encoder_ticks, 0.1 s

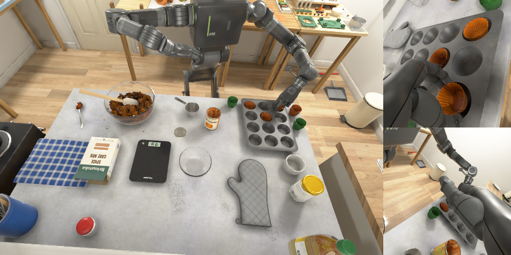R joints 114 72 -101 104 148 -79 -68, 347 -243 303, -4 25 -97, -15 95 26, 0, tips 64 96 80, 23 81 105, 5 84 111, -13 78 106, -32 68 91. L joints 36 55 -35 93 86 -69 -42, 465 288 48, 0 0 -100, -49 87 0, 53, tips 15 -12 124, 24 -80 125, 6 -80 125, -10 -42 59, -22 -40 53. Torso joints 383. Base. Camera 1085 -398 865, -56 15 -82, 20 98 4
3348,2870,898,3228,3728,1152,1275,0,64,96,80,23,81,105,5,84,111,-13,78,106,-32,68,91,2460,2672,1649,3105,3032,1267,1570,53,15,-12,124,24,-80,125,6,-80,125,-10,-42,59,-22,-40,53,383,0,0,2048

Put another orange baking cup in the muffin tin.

3348,2870,898,3228,3728,1152,1275,0,64,95,79,24,81,106,5,84,111,-13,79,106,-32,68,91,2460,2672,1649,3105,3032,1267,1570,53,15,-11,124,24,-81,125,6,-81,125,-10,-42,59,-21,-40,53,383,0,0,2048
